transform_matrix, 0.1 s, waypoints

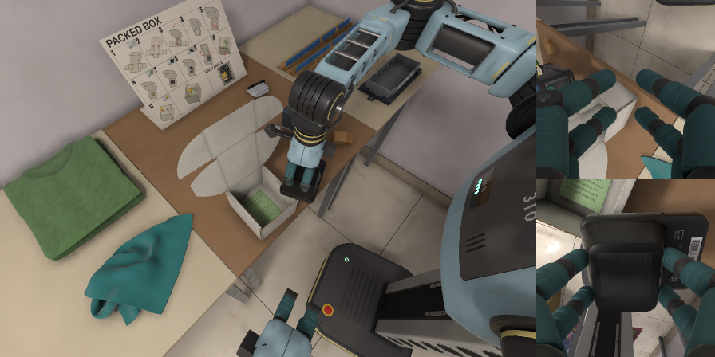R 405 -29 172, 0 -1 -100, 10 -99 1, 54, tips 19 -36 130, 19 35 131, -19 35 131, -19 -35 131. L 298 238 201, 0 -63 -77, 0 77 -63, 15, tips 19 16 131, 19 -15 131, -19 -16 131, -19 16 131. Base. Camera 323 266 654, 26 -43 -86, -88 -48 -2
right matrix: 0.995 0.102 -0.002 0.405 0.102 -0.995 -0.006 -0.029 -0.002 0.006 -1.000 0.172; gripper: 0.054; thumb: 0.019 -0.036 0.130; index: 0.019 0.035 0.131; middle: -0.019 0.035 0.131; ring: -0.019 -0.035 0.131
left matrix: -1.000 0.003 -0.002 0.298 0.004 0.773 -0.634 0.238 0.000 -0.634 -0.773 0.201; gripper: 0.015; thumb: 0.019 0.016 0.131; index: 0.019 -0.015 0.131; middle: -0.019 -0.016 0.131; ring: -0.019 0.016 0.131
base: 0.000 0.000 0.000

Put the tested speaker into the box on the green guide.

right matrix: 0.929 0.371 0.001 0.413 0.371 -0.929 -0.005 -0.003 -0.001 0.006 -1.000 0.173; gripper: 0.040; thumb: 0.019 -0.009 0.123; index: 0.019 -0.006 0.116; middle: -0.019 -0.005 0.116; ring: -0.019 0.004 0.117
left matrix: -1.000 0.002 0.000 0.298 0.002 0.771 -0.637 0.238 -0.002 -0.637 -0.771 0.201; index: 0.019 -0.016 0.131
base: -0.001 0.001 0.000
